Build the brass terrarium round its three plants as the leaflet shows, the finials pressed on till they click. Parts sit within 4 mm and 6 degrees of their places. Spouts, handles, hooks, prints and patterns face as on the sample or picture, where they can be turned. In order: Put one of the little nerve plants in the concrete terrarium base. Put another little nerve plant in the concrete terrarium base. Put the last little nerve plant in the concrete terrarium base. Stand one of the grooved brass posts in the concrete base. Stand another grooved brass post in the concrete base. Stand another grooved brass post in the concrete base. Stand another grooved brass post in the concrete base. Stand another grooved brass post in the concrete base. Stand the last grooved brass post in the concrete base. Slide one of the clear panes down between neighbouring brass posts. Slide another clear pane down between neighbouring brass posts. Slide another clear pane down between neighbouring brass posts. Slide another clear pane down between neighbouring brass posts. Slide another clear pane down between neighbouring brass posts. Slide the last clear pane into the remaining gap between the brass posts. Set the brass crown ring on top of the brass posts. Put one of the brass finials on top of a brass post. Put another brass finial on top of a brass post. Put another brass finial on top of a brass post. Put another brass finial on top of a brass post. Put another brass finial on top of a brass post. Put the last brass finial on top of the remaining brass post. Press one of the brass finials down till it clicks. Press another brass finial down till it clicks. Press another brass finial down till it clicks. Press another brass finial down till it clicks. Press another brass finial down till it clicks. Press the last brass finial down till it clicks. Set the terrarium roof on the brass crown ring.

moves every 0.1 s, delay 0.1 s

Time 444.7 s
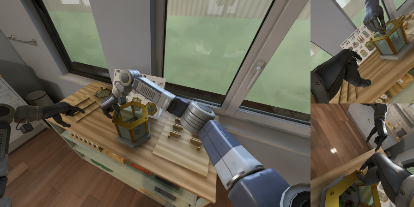C541 R445610345500600500400500491005t515532624i516558625m507545563r490543556l478541551e536577312 L396613345522594526440534428051t515498624i515408625m506456574r490460566l479461560e388608249

R500502498
R501502499
R502503499
R502503499
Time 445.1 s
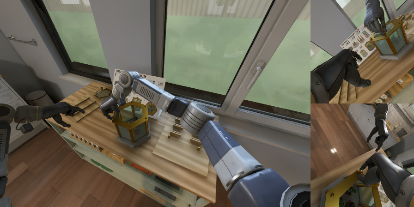C541 R444612345500600500400500491005t515532624i516558625m507545563r490543556l478541551e535577312 L396613345522594526440534428051t515498624i515408625m506456574r490460566l479461560e388608249

R502503499
R501503499
R501503499
hold
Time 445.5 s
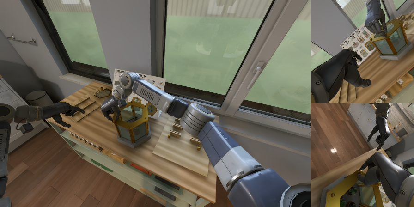C541 R444613345500600500400500491005t515532624i516558625m507545563r490543556l478541551e535578312 L396613345522594526440534428051t515498624i515408625m506456574r490460566l479461560e388608249

hold
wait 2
Rt501505499i501495498
R501498498t499500500i500499500
R501497498t500499500i500502500
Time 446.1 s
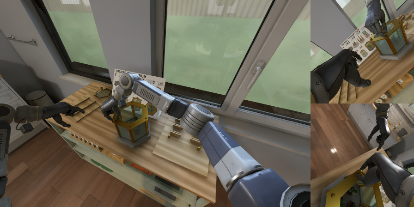C541 R444613345500600500400500491006t515531624i516559625m507545563r490543556l478541551e535578312 L396613345522594526440534428051t515498624i515408625m506456574r490460566l479461560e388608249

R501495499t500498500i499503500
R502491499t500497500i499504500
R502486499t500494500i499508500m500500502r500499502l500499501
R504478498m500500504r500496504l500498505
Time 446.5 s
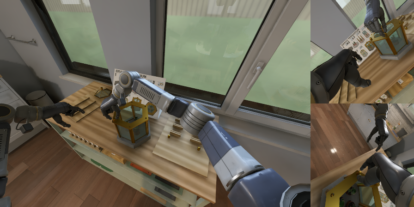C541 R445610345500600500400500491010t515528624i515562626m507545563r490543556l478541551e535577312 L396613345522594526440534428051t515498624i515408625m506456574r490460566l479461560e388608249

R509474497500501500500t501498500m500500505r500499505l500499504
R524477496500502500500m499499508r500499503e520492505
R538486494500503500500t500501500r500501504l501499504e537501504
R549496492500504500500m500499504r500500504l501499504e547510501
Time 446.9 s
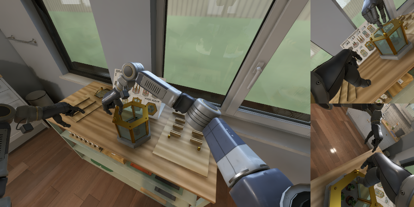C541 R454601343500600501400500494016t515525624i515569626m506544571r490541561l478540556e545574314 L396613345522594526440534428051t515498624i515408625m506456574r490460566l479461560e388608249

R553504491500504500500m500500502l501499504e548516497
R554510491499504500500m500500502r500500502e548519492
R553514491499504500500l500500501e546520488
R553516491500504499500r500499501e545521483
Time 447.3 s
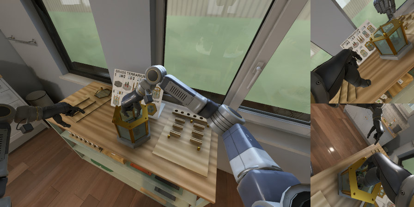C541 R474604340499600501400499500016t515526624i515569626m506543573r490541565l479539559e561580312 L396613345522594526440534428051t515498624i515408625m506456574r490460566l479461560e387608249

R553517491500504499500r500499501e543521479
R553518491499504500500e540521476
R553519491499504500500e538521472
R552519492500504500500e535520469
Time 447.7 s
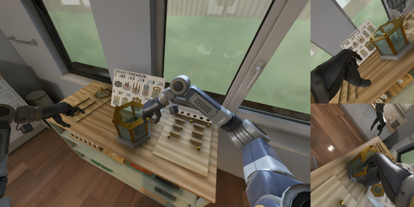C541 R499613336499600500400499507016t515526624i515569626m506543574r490540566l479539560e585592299 L396613345522594526440534428051t515498624i515408625m506456574r490460566l479461560e387608249

R551520492500504499500e531519467
R551521492499504499500e528519465
R551521492499504500500e525519462
R551522492500504500500e521518461
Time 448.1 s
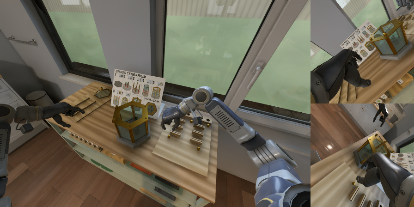C541 R521622333499600500401499514016t515526624i515569626m506543574r490540566l479539560e598601283 L396613345522594526440534428051t515498624i515408625m506456574r490460566l479461560e387608249

R550523492500504499500e517516461
R549524492500504499500e513515462
R548525492500504499500e509514463
R546526492500504499500e506512466
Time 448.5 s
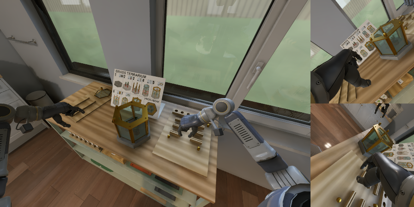C541 R543632330500600501402500520016t515526624i515569626m506543574r490540566l479539560e604608265 L396613345522594526440534428051t515498624i515408625m506456574r490460566l479461560e387608250

R542527493500503500500e503510470
R535526494500503500500
R526524495
R516520497
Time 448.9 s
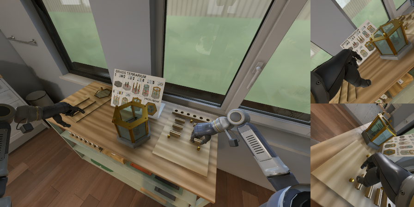C541 R557643328500600501403499524016t515526624i515569626m506543574r490540566l479539560e604612255 L396613345522594526440534428051t515498624i515408625m506456574r490460566l479461560e387608250

R509516498499501499500
R504510499
R502505499
hold
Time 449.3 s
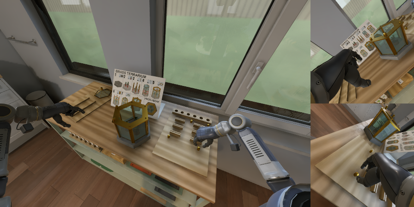C541 R561649327500600500403500525016t515526624i515569626m506543574r490540566l479539560e603615251 L396613345522594526440534428051t515498624i515408625m506456574r490460566l479461560e387608250

hold
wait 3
R499500500
R498500500
hold
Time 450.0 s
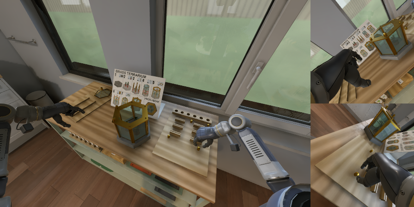C541 R560649327500600500403501525016t515526624i515569626m506543574r490540566l479539560e603615252 L396613345522594526440534428051t515498624i515408625m506456574r490460566l479461560e387608250

hold
hold
R501506499501500501500
R502514498
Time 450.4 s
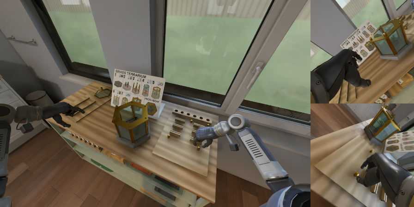C541 R560650327500600500403500525016t515526624i515569626m506543574r490540566l479539560e602615251 L396613345522594526440534428051t515498624i515408625m506456574r490460566l479461560e387608250

R502517498
R501516499
R500509499
hold
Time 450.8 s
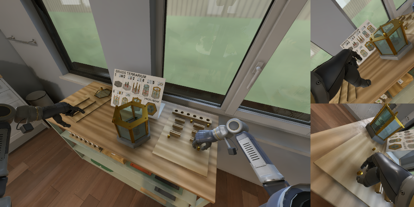C541 R560657327499600500403499525016t515526624i515569626m506543574r490540566l479539560e600618250 L396613345522594526440534428051t515498624i515408625m506456574r490460566l479461560e387608250

hold
R501500499500499500500t500504500i500495500
R501500500500499499500t500505500i500494500
Ri501494500
Rt500504500i501494500
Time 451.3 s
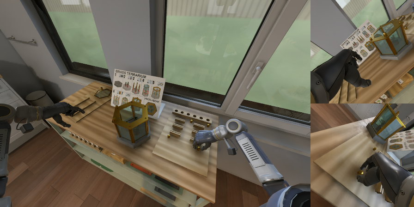C541 R561657327500600500403500524009t515530624i515563626m506543574r490540566l479539560e600617250 L396613345522594526440534428051t515498624i515408625m506456574r490460566l479461560e387608250

Rt500504500i501494500
Rt500504500i500494500
Rt500502499i500496498
Rt501509497i502490496m500500498r500500498l500501498
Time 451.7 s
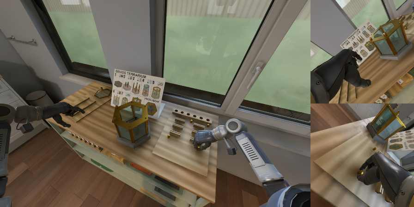C541 R561657327500600500403500524005t515531625i516559626m506544574r490540566l479539560e600617250 L396613345522594526440534428051t515498624i515408625m506456574r490460566l479461560e387608250

Rt502516495i503485494m500500497r500500497l501500497
Rt502518494i503484494m500500497l501501497
Rt502516495i502485495m500500497r500500497l501501497
R500498499t501513496i501487495m500500497r500500497
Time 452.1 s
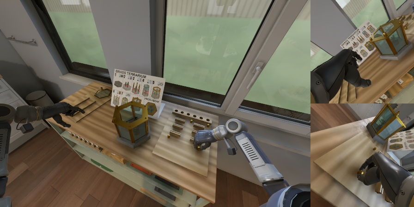C541 R561657327500600500403500524003t515533624i517558625m506544571r490540562l479540556e600617250 L396613345522594526440534428051t515498624i515408625m506456574r490460566l479461560e387608250

R500496499t501511497i501488496m500500497r500500497l500500498
R500491499m500500497r500500497l500500498
R500486499t502510497i502489496m500500497l500500498e506493504
R497478501i502490496m500500497r500501497l500501498e508491507
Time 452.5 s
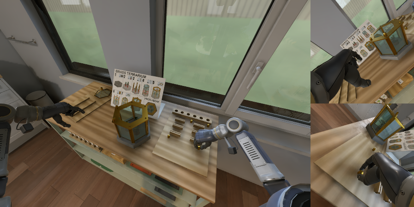C541 R561654327500600500403500524004t515533624i516558625m506544567r491540559l479540554e601617250 L396613345522594526440534428051t515498624i515408625m506456574r490460566l479461560e387608250

R492472504500501500500m500500497l500501498e507490512
R482470509500503500500t501510497i501491497m500500497e504490519
R473469514500505501500m500501498r499501499l500501499e502489526
R466469518500506501500
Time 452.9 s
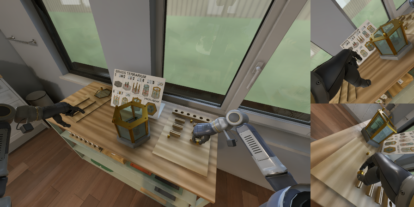C541 R553641331500600500404500528004t515533624i516559625m507544563r490541557l478541552e604611258 L396613345522594526440534428051t515498624i515408625m506456574r490460566l479461560e387608250

R462470520500506500500m500501499r499501499
R460472521500506500500r500502499
R459474522500506500500
R458476522501507500500e487481539
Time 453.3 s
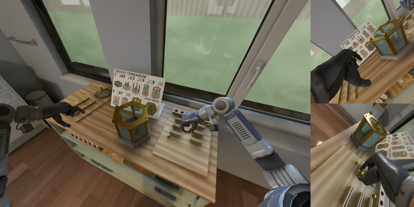C541 R538630340500600500406501535004t515533624i516559625m507545563r490543556l478542551e602607271 L396613345522594526440534428051t515498624i515408625m506456574r490460566l479461560e387608250

R457477522501507501500e484480538
R458478522501507501500
R458478523500507500500
R457478523500507500500
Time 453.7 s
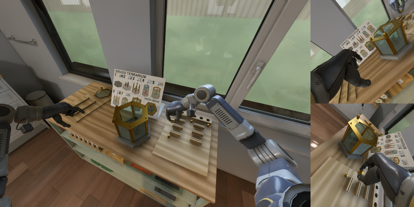C541 R517619351501600499411501546004t515533624i516559625m507545563r490543556l478542551e592596292 L396613345522594526440534428051t515498624i515408625m506456574r490460566l479461560e387608249

R456479523501507500500
R457480523501507500500e467477530
R457481523501507501500e465476527
R457482523501507501500e462476524
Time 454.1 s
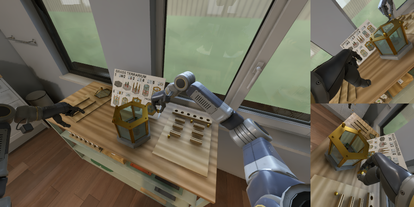C541 R500611361501600499416501554004t515533624i516559625m507545563r490543556l478542551e582589302 L396613345522594526440534428051t515498624i515408625m506456574r490460566l479461560e387608249

R456483523501508500500
R456484524501508500500
R456486524501507500500
R458491523501507500500
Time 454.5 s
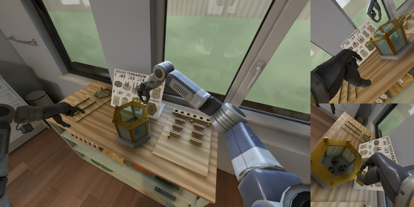C541 R480604372501600500422501563004t515533624i516559625m507545563r490543556l478542551e563578312 L396613345522594526440534428051t515498624i515408625m506456574r490460566l479461560e387608249

R461496522501507501500
R468504518501505501500
R477512513501504500500
R489516508
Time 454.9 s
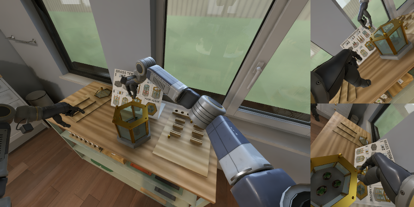C541 R463605381500600500429500570004t515533624i516559625m507545563r490543556l478542551e540571313 L396613344522594526440534428051t515498624i515408625m506456574r490460566l479461560e388608249

R498515503
R502510499
R502505498
hold
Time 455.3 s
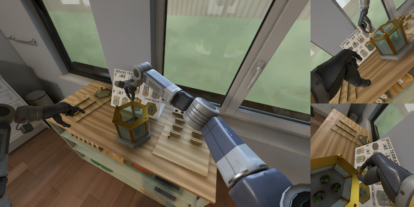C541 R462610382500600500429500571004t515533624i516559625m507545563r490543556l478542551e538573313 L396613344522594526440534428051t515498624i515408625m506456574r490460566l479461560e388608249

hold
hold
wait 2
R503499498
hold
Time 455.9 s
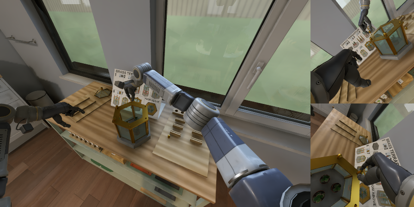C541 R462610382500600500429500571004t515533624i516559625m507545563r490543556l478542551e538573313 L396613344522594526440534428051t515498624i515408625m506456574r490460566l479461560e388608249

hold
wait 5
R501501500
hold
R500502500
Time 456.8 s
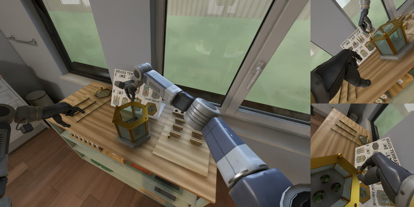C541 R462610382500600500429500571004t515533624i516559625m507545563r490543556l478542551e538573313 L396613344522594526440534428051t515498624i515408625m506456574r490460566l479461560e388608249

R500502500
R501502499
R502502499
R502503499
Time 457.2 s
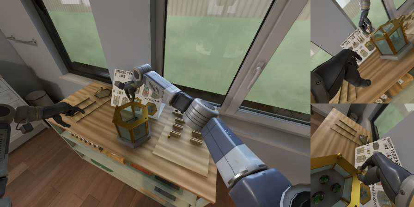C541 R462611383500600500429500571004t515533624i516559625m507545563r490543556l478542551e538574313 L396613344522594526440534428051t515498624i515408625m506456574r490460566l479461560e388608249

R502503499
R502503498e499499501
R501503498e499497501
R501502499e498499500
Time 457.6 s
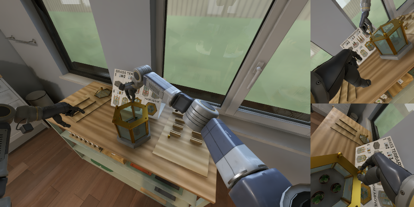C541 R462613383501600500429500571004t515533624i516559625m507545563r490543556l478542551e538574313 L396613344522594526440534428051t515498624i515408625m506456574r490460566l479461560e388608249

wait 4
Rt501504499i501495499
Rt500499500i500500501
R501498498t500498500i500501500
R501496498t500498500i500503499
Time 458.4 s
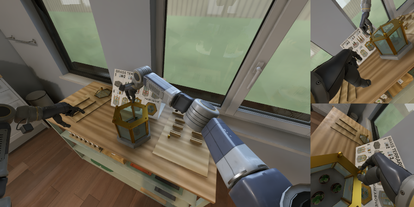C541 R462614383500600500429500571006t515532624i516560626m507545562r490543556l478542551e538574313 L396613345522594526440534428051t515498624i515408625m506456574r490460566l479461560e388608249

R502491499t500497500i499504499
R502486499t500495500i499507500m500500502r500499502l500499501
R504480499i499506500m500497504r500496503l500500503
R509477499i500504500m500499505r500499505l500499504
